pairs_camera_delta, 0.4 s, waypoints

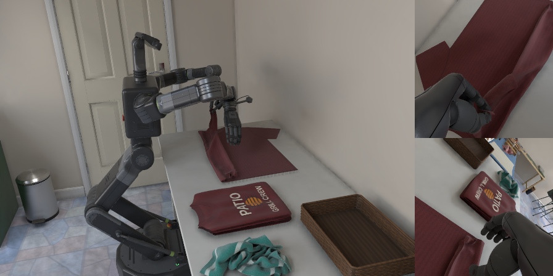R 130 9 1824, -2 93 36, 19 36 -91, 56, tips 15 11 125, 21 82 125, 4 82 126, -13 82 122, -28 85 109. L 30 -156 2192, -46 85 25, -85 -50 13, 0, tips 12 -37 125, 17 -50 125, 6 -45 63, -10 -43 56, -22 -42 51. Base. Camera 1667, -7 -92 -38

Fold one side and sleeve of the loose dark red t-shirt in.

R: position x=+0 y=+0 z=+0 grip=+1 thumb thumb_x=+0 thumb_y=-1 thumb_z=-1 index index_x=+0 index_y=+0 index_z=+0 middle middle_x=+0 middle_y=+1 middle_z=+0 ring ring_x=+0 ring_y=+0 ring_z=+1 little little_x=+0 little_y=-1 little_z=+0 | L: position x=-41 y=-3 z=-12 rotation rx=+4.7 ry=-11.1 rz=+0.0 thumb thumb_x=+7 thumb_y=-33 thumb_z=-16 index index_x=+6 index_y=+31 index_z=-18 middle middle_x=+0 middle_y=+0 middle_z=+1 ring ring_x=-1 ring_y=+1 ring_z=+1 little little_x=+0 little_y=+0 little_z=+0 | base forward=+0 left=+0 turn_left=+0.0
